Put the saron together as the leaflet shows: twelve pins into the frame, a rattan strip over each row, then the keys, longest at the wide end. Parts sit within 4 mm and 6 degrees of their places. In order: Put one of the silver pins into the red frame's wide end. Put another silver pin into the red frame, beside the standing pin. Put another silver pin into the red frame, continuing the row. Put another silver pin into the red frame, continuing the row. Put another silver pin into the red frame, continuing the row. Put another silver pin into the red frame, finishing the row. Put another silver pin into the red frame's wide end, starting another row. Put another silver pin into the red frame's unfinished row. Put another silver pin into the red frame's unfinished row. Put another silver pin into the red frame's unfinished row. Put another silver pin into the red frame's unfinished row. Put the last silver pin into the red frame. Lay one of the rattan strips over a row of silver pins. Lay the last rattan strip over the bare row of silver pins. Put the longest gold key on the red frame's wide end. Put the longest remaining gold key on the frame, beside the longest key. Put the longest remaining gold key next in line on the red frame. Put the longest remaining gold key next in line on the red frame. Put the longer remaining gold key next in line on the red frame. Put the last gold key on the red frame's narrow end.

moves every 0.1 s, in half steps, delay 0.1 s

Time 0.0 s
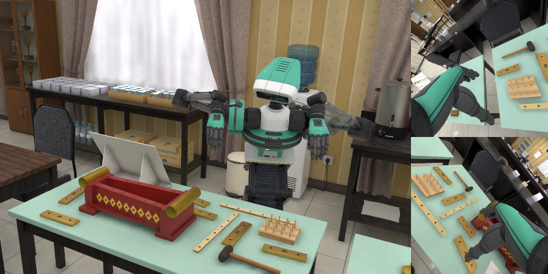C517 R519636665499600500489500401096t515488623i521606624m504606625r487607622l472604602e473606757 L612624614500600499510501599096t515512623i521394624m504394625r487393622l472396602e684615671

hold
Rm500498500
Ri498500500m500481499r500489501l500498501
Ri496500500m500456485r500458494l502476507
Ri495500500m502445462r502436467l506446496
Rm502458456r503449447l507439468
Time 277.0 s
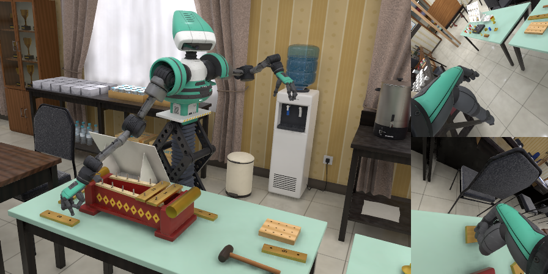C517 R366700608500600500418500442000t522544582i517547624m506544575r490540566l478538561e417629699 L613600774500600500436500576096t515512623i521394624m504394625r487393622l472396602e571583867

R491506505i500502501
R491506505
R491506505
R491506505
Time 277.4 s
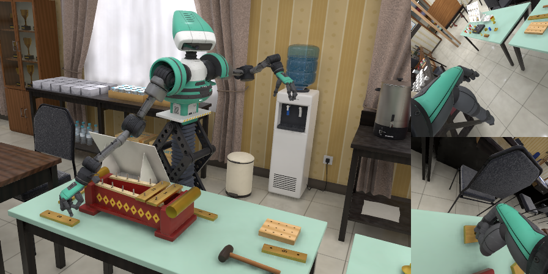C517 R365701609500600500418500442000t521544581i518548625m506543574r490540566l478539560e417628699 L613600774500600500436500576096t515512623i521394624m504394625r487393622l472396602e571583867

R491506505
R492506503
R492506503
R492506503
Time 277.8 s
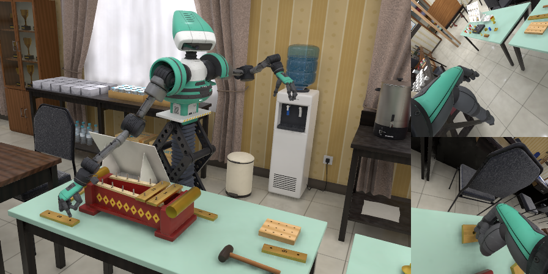C517 R363703610500600500418500442000t521544581i518548625m506543574r490540566l478539560e416628699 L613600774500600500436500576096t515512623i521394624m504394625r487393622l472396602e571583867

R492506503
R491506505
R491508505
R494508504
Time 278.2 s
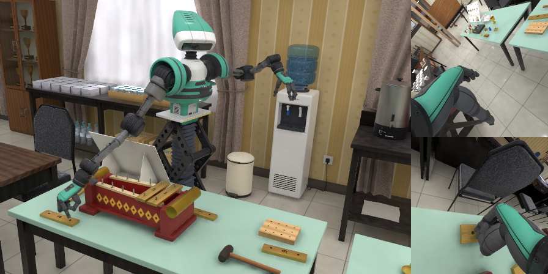C517 R361704611500600500418500442000t521544581i518548625m506543574r490540566l478539560e416627698 L613600774500600500436500576096t515512623i521394624m504394625r487393622l472396602e571583867

R497506501
R500506500
R500506500
R500506500
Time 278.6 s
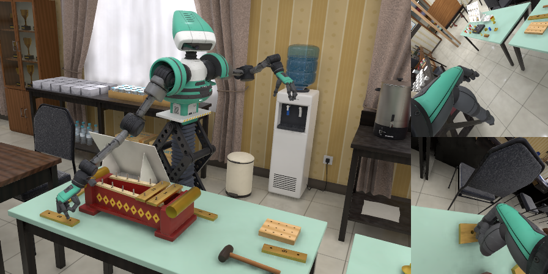C517 R360706611500600500418500442000t521544581i518548625m506543574r490540566l478539560e415627697 L613600774500600500436500576096t515512623i521394624m504394625r487393622l472396602e571583867

R500506500
R500506500
R500506500
R500508500
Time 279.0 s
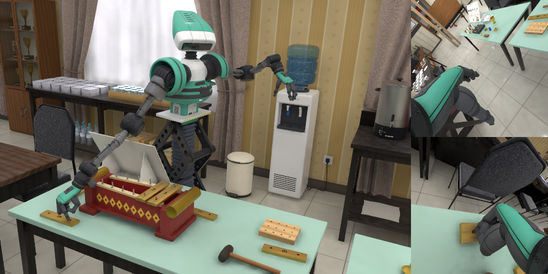C517 R360707611500600500418500442000t521544581i518548625m506543574r490540566l478539560e416626696 L613600774500600500436500576096t515512623i521394624m504394625r487393622l472396602e571583867

R500500500
Ri499501500
hold
hold
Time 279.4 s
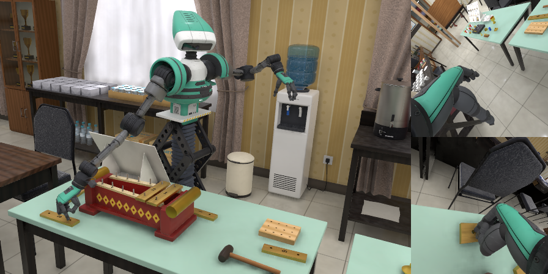C517 R360707611500600500418500442000t521544581i517548624m506543574r490540566l478539560e416626696 L613600774500600500436500576096t515512623i521394624m504394625r487393622l472396602e571583867

Ri500501501
Ri500502501
Ri500501500
R500504500
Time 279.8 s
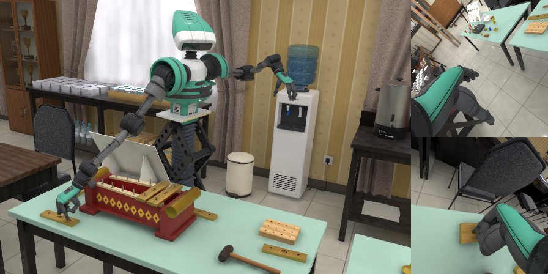C517 R360707611500600500418500442000t521544581i517548625m506543574r490540566l478539560e416626696 L613600774500600500436500576096t515512623i521394624m504394625r487393622l472396602e571583867

R500506500
R502508501i499503501
hold
R502508501
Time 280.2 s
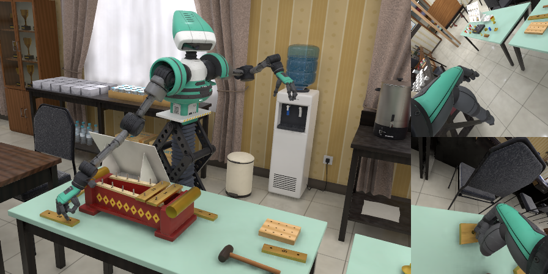C517 R360707611500600500418500442000t521544581i517548624m506543574r490540566l478539560e416626696 L613600774500600500436500576096t515512623i521394624m504394625r487393622l472396602e571583867

R504510500i499502501
R514510493
R524510489i500501500
R532510485i500499499
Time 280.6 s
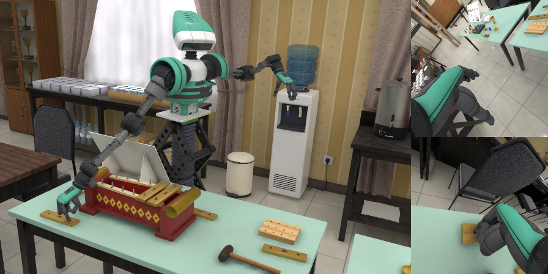C517 R361707610500600499418500442000t521544581i517549625m506543574r490540566l478539560e416626695 L613600774500600500436500576096t515512623i521394624m504394625r487393622l472396602e571583867

R537510485
R537510485i500499500
R535508484i500501501
R535508484i500501500
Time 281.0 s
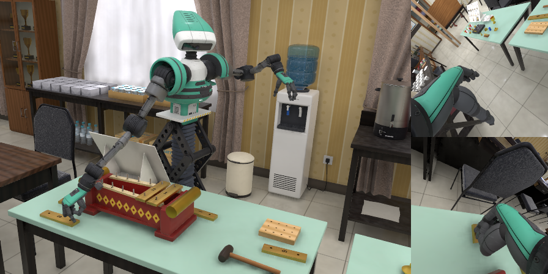C517 R368707607500600500418500442000t521544581i518546624m506543574r490540566l478539560e419627694 L613600774500600500436500576096t515512623i521394624m504394625r487393622l472396602e571583867

R536508483i500500499
R532502481i500501500
R533502484i500499500
R533504484
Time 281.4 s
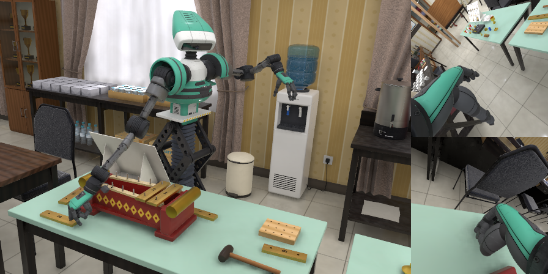C517 R375709603500600500418500442000t521544581i518547624m506543574r490540566l478539560e422628692 L613600773500600500436500576096t515512623i521394624m504394625r487393622l472396602e571583867

R533506484i500499500
R531506483
R531508483i500501501
R533508484i500502501
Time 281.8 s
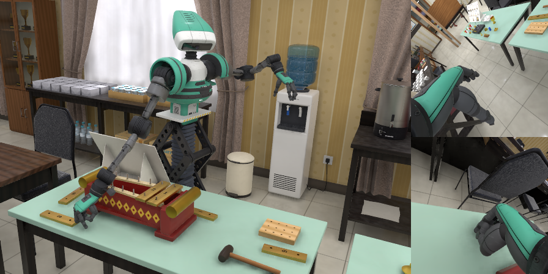C517 R382710600500600500418500442000t521544581i518546624m506543574r490540566l478539560e426627689 L613600774500600500436500576096t515512623i521394624m504394625r487393622l472396602e571583867

R533510484i500501500
R532510485i500502501
R529510488i499502501
R518510494
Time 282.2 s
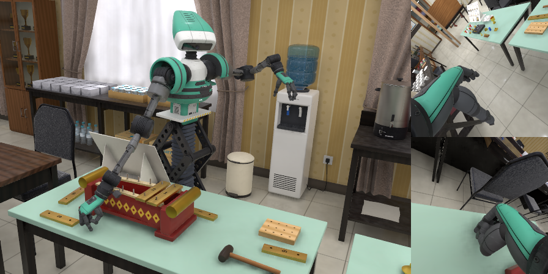C517 R389710596500600500418499442000t521544581i518547624m506543574r490540566l478539560e429626685 L613600774500600500436500577096t515512623i521394624m504394625r487393622l472396602e571583867

hold
hold
R500500500i499503501
R500488500
R501474503501498498500
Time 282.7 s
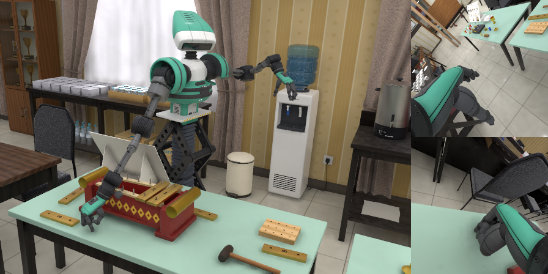C517 R390710595500600500418500442000t521544581i517547624m506543574r490540566l478539560e430626685 L613600774500600500436500576096t515512623i521394624m504394625r487393622l472396602e571583867

R501456503i500499500
R499444502
R499446502
R499460502
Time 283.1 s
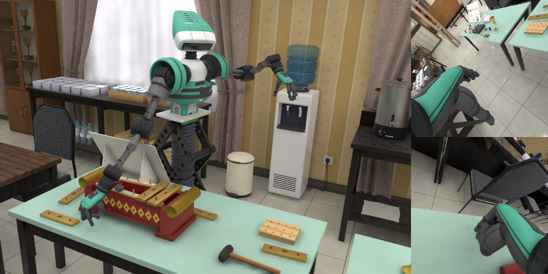C517 R390702595500600500419500442000t521544581i517548625m506543574r490540566l478539560e429629690 L613600774500600500436500576096t515512623i521394624m504394625r487393622l472396602e571583867

R498480499
hold
R500498500
hold
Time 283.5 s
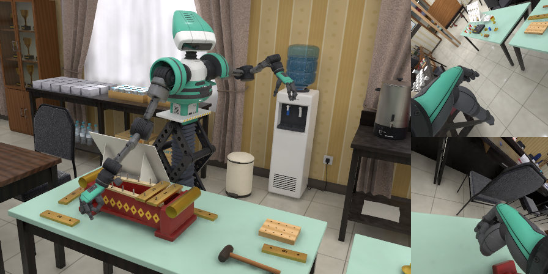C517 R390697596501600500419501442000t521544581i517548624m506543574r490540566l478539560e428630692 L613600774500600500436500576096t515512623i521394624m504394625r487393622l472396602e571583867

hold
R500500500
Rt499501507i499509502m500500504
Rt498492529i500526505m499505522
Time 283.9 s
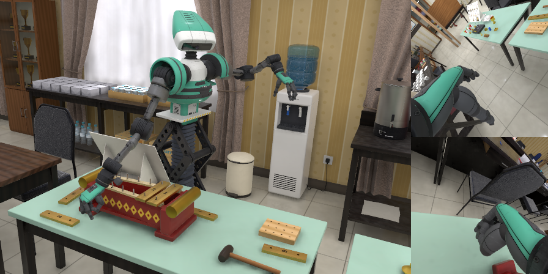C517 R390696596501600500419501442000t521544581i517548625m506543574r490540566l478539560e428630692 L613600774500600500436500576096t515512623i521394624m504394625r487393622l472396602e571583867

Rt495468542i502544502m499528543
Rt495449534i503543499m500552544l501500500
Rt497454515i504529496m501552527
Rt499471500i503517496m501532508
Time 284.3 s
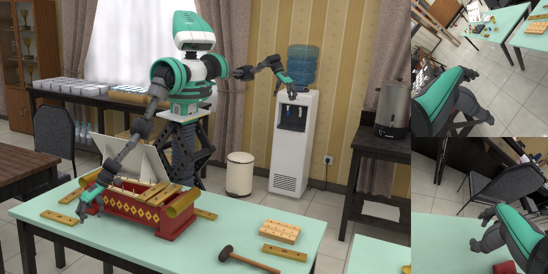C517 R390696596501600500419501442065t516507625i519594627m505579623r490540566l478539560e428630692 L613600774500600500436500576096t515512623i521394624m504394625r487393622l472396602e571583867

Ri504508498m501518501
R500500500m501509500
hold
Ri501500500
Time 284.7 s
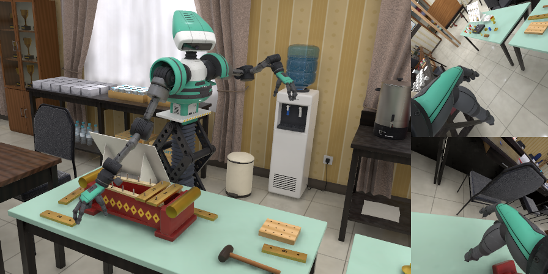C517 R390697596501600500419501442096t516488623i523606624m506606626r490540566l478539560e428630692 L613600774500600500436500576096t515512623i521394624m504394625r487393622l472396602e571583867

hold
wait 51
R483502508500498500500t499504502i500498501m500499500
R467504516500494500500t499510502i500493501m500493500
R453506524500490500500i500488501m500488500
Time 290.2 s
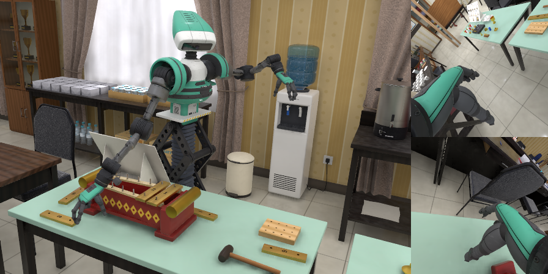C517 R388697597501600500419501441096t515490624i524604625m507606626r490540566l478539560e427630693 L613600774500600500436500576096t515512623i521394624m504394625r487393622l472396602e571583867

R445506527500490500500t500512500i500489500m500489500
R442506530500490500500t500504501i500501500m499500500
R439506531500490500500t501512501i500496501m500496500r500500498l501500498
R439506531499488502500t500494499i500497500m500496500r499500500l501500500
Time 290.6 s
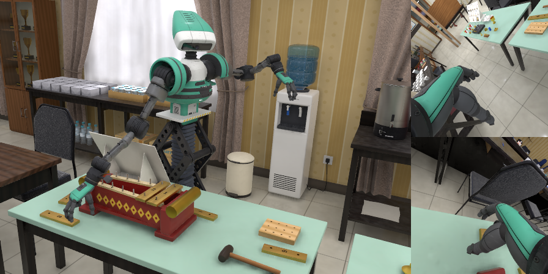C517 R376698602501600500424501435080t515501626i524595626m506597626r490540566l478539560e421630697 L613600774500600500436500576096t515512623i521394624m504394625r487393622l472396602e571583867

R443506528499488502500t500497498i500498499m500496499r500500501
R453506524500492500500t500495498i500500499m500498500r500500501l500500501
R462504519500494500500m500499500
R480502511t500502500
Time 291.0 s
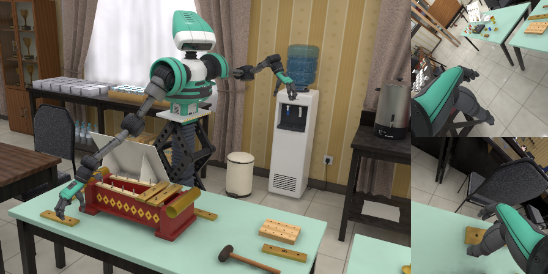C517 R365700608501600500429501429077t515500624i524592625m506592625r490540566l479539560e415628700 L613600774500600500436500576096t515512623i521394624m504394625r487393622l472396602e571583867

Rt500515501i500492501m500492500r500500498l500500499
Rt500502500i500499500m500499500r500500499l501500500
R500500500t500507500i500496500m500497500l500500499
Rt500495499i500504499m500504500r500500501l500500501
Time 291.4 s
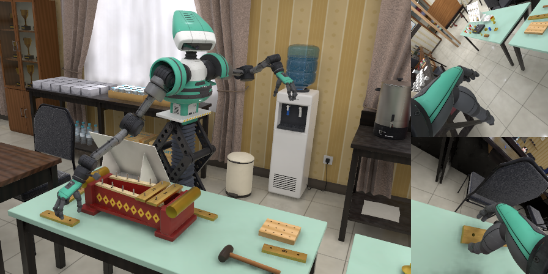C517 R364700609500600500430501429066t515507625i524588626m506588625r490540565l479539559e414628701 L613600774500600500436500576096t515512623i521394624m504394625r487393622l472396602e571583867

R500504500
R500508500i500503500
R501510498t500498500
R501510498
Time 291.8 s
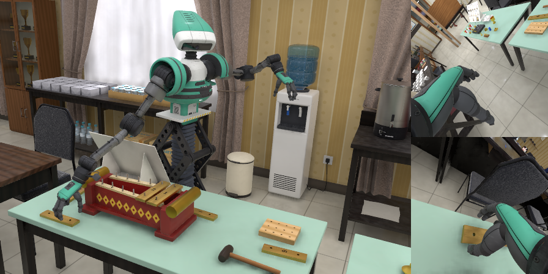C517 R363701609500600500430501429072t515504624i524591625m506591625r490540566l479539560e414628701 L613600774500600500436500576096t515512623i521394624m504394625r487393622l472396602e571583867

R500512500
R500510500
R500510500
R501510498
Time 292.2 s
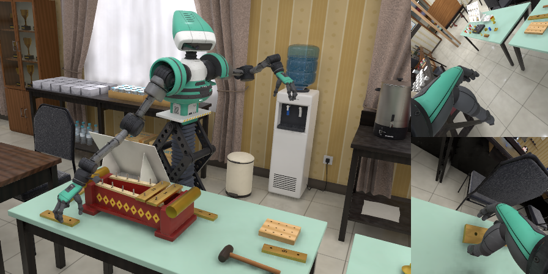C517 R364703609500600500430501429073t515503624i524591626m506591625r490540566l479539560e415627699 L613600774500600500436500576096t515512623i521394624m504394625r487393622l472396602e571583867

R502512501
R502510501
R500512500
R500510500
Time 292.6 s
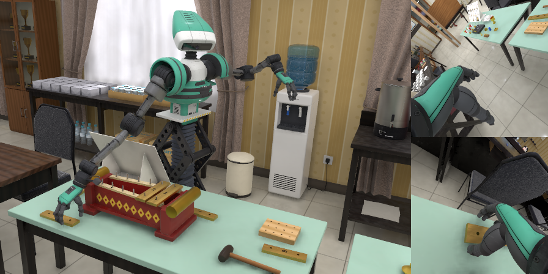C517 R364706609500600500430501429073t515503624i524591626m506591625r490540566l479539560e415627698 L613600774500600500436500576096t515512623i521394624m504394625r487393622l472396602e571583867

R500510500
R500510500
R500508500
R500506500
